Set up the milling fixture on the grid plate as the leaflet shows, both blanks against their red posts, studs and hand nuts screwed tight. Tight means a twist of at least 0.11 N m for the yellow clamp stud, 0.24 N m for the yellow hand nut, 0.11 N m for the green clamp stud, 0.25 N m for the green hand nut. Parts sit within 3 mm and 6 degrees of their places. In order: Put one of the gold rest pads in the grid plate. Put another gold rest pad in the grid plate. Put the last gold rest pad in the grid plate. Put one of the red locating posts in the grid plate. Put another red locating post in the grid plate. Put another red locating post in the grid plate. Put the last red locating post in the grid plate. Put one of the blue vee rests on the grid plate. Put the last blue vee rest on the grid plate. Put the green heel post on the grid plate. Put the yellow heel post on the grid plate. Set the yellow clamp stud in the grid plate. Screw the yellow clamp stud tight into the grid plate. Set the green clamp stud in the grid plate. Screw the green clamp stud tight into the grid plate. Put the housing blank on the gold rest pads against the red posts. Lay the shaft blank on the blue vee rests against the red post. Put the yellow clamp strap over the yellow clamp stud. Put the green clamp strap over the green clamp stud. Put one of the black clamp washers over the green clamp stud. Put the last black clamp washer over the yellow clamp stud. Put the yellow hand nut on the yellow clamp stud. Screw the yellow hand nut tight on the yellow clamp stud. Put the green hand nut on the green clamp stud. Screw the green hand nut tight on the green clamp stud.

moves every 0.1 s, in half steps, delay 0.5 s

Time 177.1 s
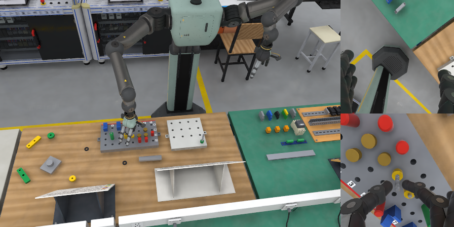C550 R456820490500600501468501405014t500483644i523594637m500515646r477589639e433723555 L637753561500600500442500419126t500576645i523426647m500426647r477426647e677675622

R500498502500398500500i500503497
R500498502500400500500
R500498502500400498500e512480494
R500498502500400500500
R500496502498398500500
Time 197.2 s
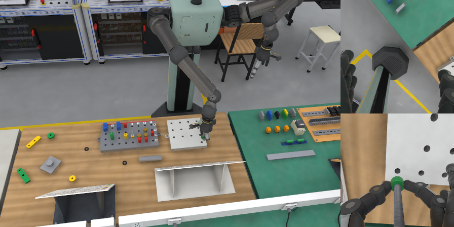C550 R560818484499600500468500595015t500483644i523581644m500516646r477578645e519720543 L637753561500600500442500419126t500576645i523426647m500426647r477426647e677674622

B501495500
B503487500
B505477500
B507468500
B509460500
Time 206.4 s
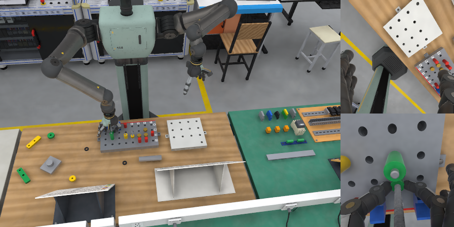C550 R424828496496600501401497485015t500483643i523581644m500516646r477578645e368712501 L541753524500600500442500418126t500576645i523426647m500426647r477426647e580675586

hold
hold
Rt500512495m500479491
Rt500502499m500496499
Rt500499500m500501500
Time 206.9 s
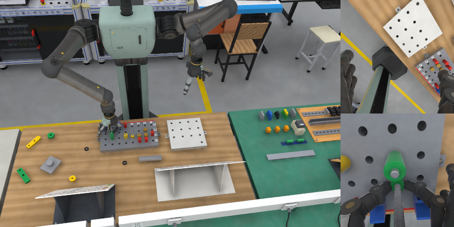C550 R424828496496600501401497485015t500483643i523581644m500516646r477578645e368712501 L541753524500600500442500418126t500576645i523426647m500426647r477426647e579675586

hold
Rt500499500
Rm500500499
Rt500496500m500503500
Rt500496500
hold
Ri500511494m500503500r500512494
Rt500498501i500516490r500514492
Rt500498501i500514490r500514492
Ri500509493m500501501r500513491
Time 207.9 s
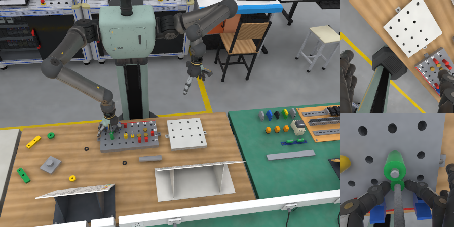C550 R424828496496600501401497485021t500480644i523581644m500519646r477578645e368712501 L541753524500600500442500418126t500576645i523426647m500426647r477426647e580675586

R500498500i500507494r500510493
R500490500r500508493
R498474502t500499500i500507494r500505496
R498460502t500502500m500497500
R498450502t500503499m500494498
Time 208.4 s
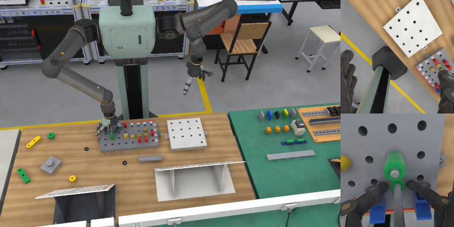C550 R424828496497600501401497485029t500476644i523594637m500523646r477590638e368712501 L541753524500600500442500418126t500576645i523426647m500426647r477426647e580675586

R498446502498500498500t500500501m500499500
R496452502500500496500t500503500m500497500
R496462502500500496500m500496499
R498482502t500512496i500499501m500482494r500497502
Rt500502500i500502498m500499500r500500499
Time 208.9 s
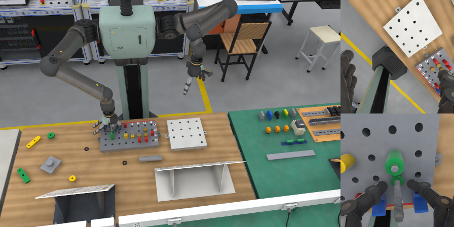C550 R424824496497600501401497485030t500476645i523600632m500523647r477603629e367709502 L541753524500600500442500418126t500576645i523426647m500426647r477426647e580675586

Rt500504499i500501499m500497499r500500499
Rt500497502i500502498m500508503r500502498
R498498502500486500500t500498501m500504502
R498498502500454500500t500501500i500501499m500498500r500501500
R498498500500428500500t500500501i500503497m500500501e512484500
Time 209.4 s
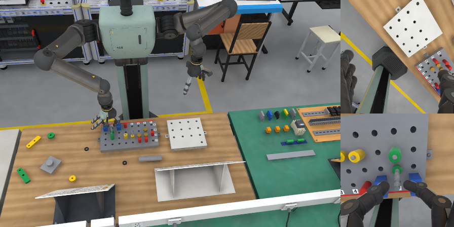C550 R424813496499600500401499485016t500480644i523601631m500514645r477602630e363703504 L540753524500600500442500418126t500576645i523426647m500426647r477426647e580675586

R498500500500420500500m500501500
R500500502500418500500t500501501i500503497m500499501
R498498502500418500500t500505500m500495500
R498498500500430500500t500506500m500495500
R498500502500464500500t500506500m500495500
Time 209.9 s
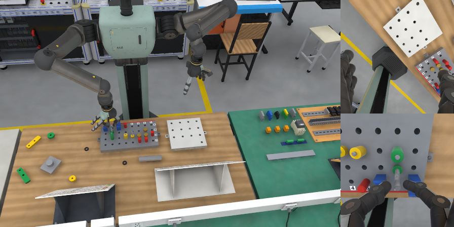C550 R424813496499600500405499470017t500482644i523600631m500516646r477603629e363702504 L541753524500600500442500418126t500576645i523426647m500426647r477426647e580675586

Rt500506500m500495500
R498498502t500503499m500496499
Rt500512494i500501499m500481490r500498502
Rt500520488i500498502m500469480r500495504
R498498502500502500500t500525485i500495504m500464475r500493506
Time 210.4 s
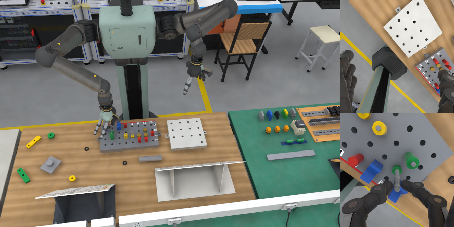C550 R424813495498600500450499413010t500485645i523600632m500512647r477603629e366698504 L541753524500600500442500418126t500576645i523426647m500426647r477426647e579675586

R498498502500536500500t500524486i500494505m500465477r500494505
R500498502500582500500t500523487i500494505m500466478r500494505e494512498
R498496502500604498500i500494504r500493505
R498496502498608500500t500524487m500464477
R498498502498608500500
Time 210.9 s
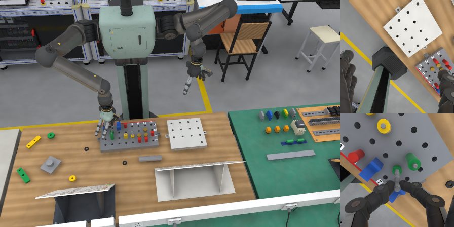C550 R424813495498600500453499412003t500489644i523598634m500510646r477599632e366698504 L541753524500600500442500418126t500576645i523426647m500426647r477426647e579675586

R498498502500610500500r500496502e490514500
R498496502500610500500
R498498502500612500500m500465477r500496502
R498498502500610500500r500495503
R498498502498610500500e496516498
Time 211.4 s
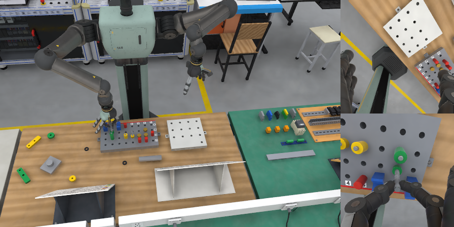C550 R424813495498600500404498473003t500489644i523586642m500509646r477590639e364702504 L541753524500600500442500418126t500576645i523426647m500426647r477426647e580675586

R498498502498610500500r500496502
R498498502500610500500
R498498502500612500500
R498498502498608500500r500498501e496512500
R498498502498610500500
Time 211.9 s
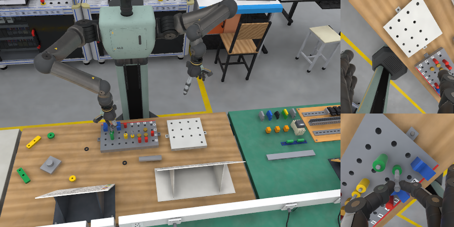C550 R424814495499600500428499569003t500489644i523585643m500509646r477584643e361707504 L541753524500600500442500418126t500576645i523426647m500426647r477426647e579675586

R498498502500610500500
R498498502500610500500e504496500
R498498502500610500500e504490500
R498496504498608500500 Le498498496
R498496504498612500500e500506500
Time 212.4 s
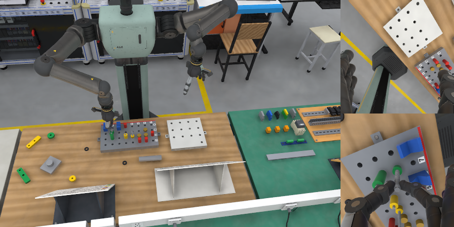C550 R424814495498600500523501597003t500489644i523584643m500509646r477580644e359712504 L541753524500600500442500418126t500576645i523426647m500426647r477426647e580674586

R498498502500610500500e500492498
R498496504500608500500
R498498504500608500500e496510500
R498498502500608500500t500520489m500469481e502498500
R498498502498608500500t500509496i500502499m500486494e502488498
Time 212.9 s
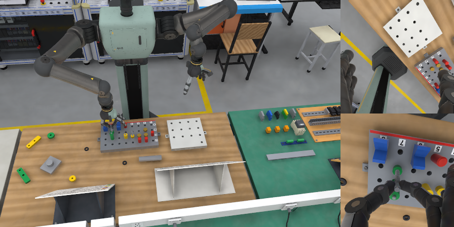C550 R424813495498600500596502529003t500489644i523585643m500509646r477579645e359713504 L541753524500600500442500418126t500576645i523426647m500426647r477426647e579675586

R498496502498608500500t500499500i500501500m500499500
R498498502500574500500m500501500
R498498502500528500500t500499500
Ri500499500m500500499
Rt500498499i500503498m500501499r500504498
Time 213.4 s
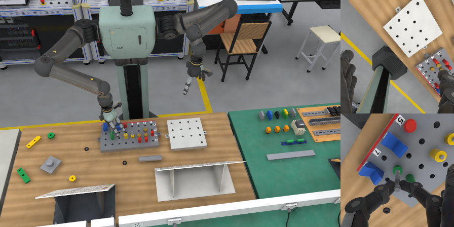C550 R424814495499600500574501433003t500489644i523584643m500510646r477579645e359713504 L541754524500600500442500418126t500576645i523426647m500426647r477426647e580675586

Rt500495500i500506496m500504500r500509495
Rt500494500i500512492m500505500r500514492
R498500502500496500500t500496500i500512492m500504500r500513491
R498500502500462500500t500498500i500510492m500502500r500511492
R498498502500420500500i500506495r500509493
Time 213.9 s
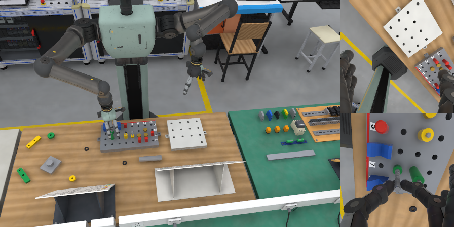C550 R424813495498600500538501408008t500487645i523584643m500512646r477579645e359714504 L541753524500600500442500418126t500576645i523426647m500426647r477426647e580674586

R500498502500396500500r500507494e506484498
R500498502500392500500r500505496
R498498502500390500500i500504497e508480498
R498498502502390500500
R498498500500390500500
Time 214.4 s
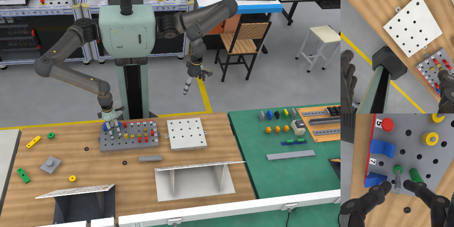C550 R423814495498600500556501417018t500482645i523597634m500517646r477596634e359714504 L541753524500600500442500418126t500576645i523426647m500426647r477426647e580674586

R498500502500392500500e510482500
R500498502500390500500
R498498502500388500500
R498498502500390500500e514480498
R498500502500392500500
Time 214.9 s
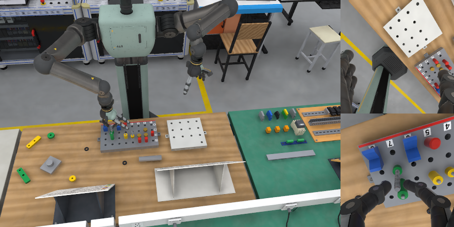C550 R424813495499600500600501506018t500482645i523602630m500517646r477603629e361709504 L541753524500600500442500418126t500576645i523426647m500426647r477426647e580673585

R500498500500392500500
R498500500500390500500e516482500
R498498502500390500500
R498498502500388500500
R498498502500390500500e502500500
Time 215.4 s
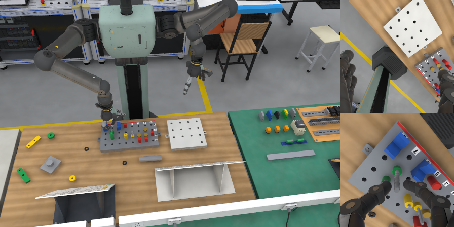C550 R424813496499600500546501589018t500482645i523602629m500517646r477603629e363704504 L541753524500600500442500418126t500576645i523426647m500426647r477426647e580674586

R498498502500390500500
R498498502500390500500
R500498502500390500500e500502500
R498500502502392500500
R498500502502392500500e502502498
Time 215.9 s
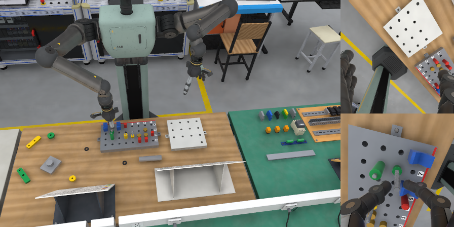C550 R424814495499600500446499584018t500482645i523602629m500517646r477603629e366698504 L541753524500600500442500418126t500576645i523426647m500426647r477426647e580674586

R498498502500388500500e498506498
R498500502500390500500
R498498502500392500500t500504500m500496500
R500496500500394500500
R498500502500430500500t500504500m500496500
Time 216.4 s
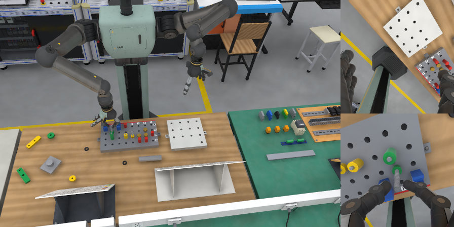C550 R424814495499600500400499497018t500482645i523602629m500517646r477603629e366698504 L541753524500600500442500418126t500576645i523426647m500426647r477426647e580674586

R498498502500472498500t500504500m500496500
R496498502500494500500t500504500m500496500
Rt500504500m500495500
R498500502500504500500t500502500m500497499
R498500502500538500500t500511495i500497503m500483492r500498502
